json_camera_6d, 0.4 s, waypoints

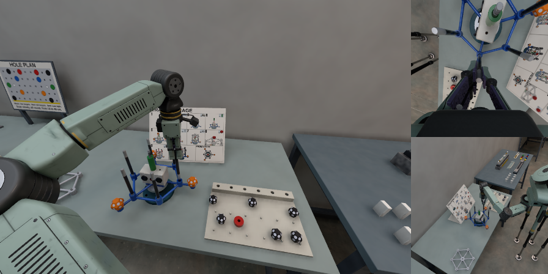R -108 59 552, -1 84 55, -10 -55 83, 9. Base. Camera 580, 0 -83 -55
{"arm": {"position": [-0.108, 0.059, 0.552], "rotation": [-0.995, 0.044, -0.094, -0.103, -0.545, 0.832], "gripper": 0.009}, "base": [0.000, 0.000, 0.000]}

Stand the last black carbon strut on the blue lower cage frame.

{"arm": {"position": [-0.108, 0.068, 0.558], "rotation": [-0.995, 0.050, -0.090, -0.103, -0.537, 0.837], "gripper": 0.000}, "base": [0.000, 0.000, 0.000]}
